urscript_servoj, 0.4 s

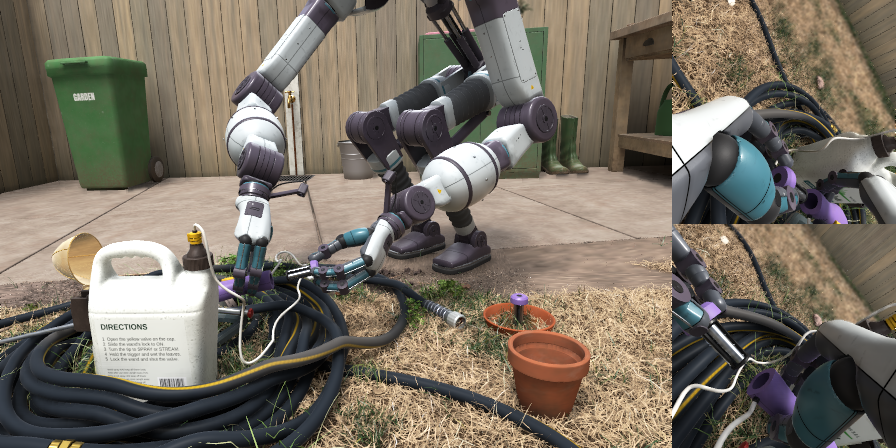R joints 88 11 -83 72 20 -38 20, 765 182 163, 19 -9 -98, 56 83 3, 27, tips 23 34 153, 31 82 154, 6 81 154. L joints 23 10 -1 97 -14 -11 132, 649 261 191, 82 -54 -21, -39 -78 48, 25, tips 21 -40 153, 31 -83 154, 6 -87 154. Torso joints 89. Camera 1160 1026 494, -57 -79 -23, -80 60 -4
servoj([1.5372, 0.1986, -1.4555, 1.2650, 0.3453, -0.6710, 0.3540]) # right
rq_move(196) # right
set_thumb([0.023, 0.034, 0.153]) # right
set_index([0.031, 0.082, 0.154]) # right
set_middle([0.006, 0.081, 0.154]) # right
servoj([0.3961, 0.1737, -0.0180, 1.6937, -0.2428, -0.1991, 2.3003]) # left
rq_move(202) # left
set_thumb([0.021, -0.040, 0.153]) # left
set_index([0.031, -0.083, 0.154]) # left
set_middle([0.006, -0.087, 0.154]) # left
set_torso([0.089])

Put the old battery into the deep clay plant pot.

servoj([1.5379, 0.1991, -1.4555, 1.2662, 0.3478, -0.6718, 0.3535]) # right
rq_move(229) # right
set_thumb([0.027, 0.080, 0.132]) # right
set_index([0.029, 0.051, 0.141]) # right
set_middle([0.006, 0.065, 0.148]) # right
servoj([0.3714, 0.1971, -0.0180, 1.7299, -0.2350, -0.2307, 2.2936]) # left
rq_move(234) # left
set_thumb([0.027, -0.084, 0.131]) # left
set_index([0.029, -0.053, 0.143]) # left
set_middle([0.007, -0.069, 0.148]) # left
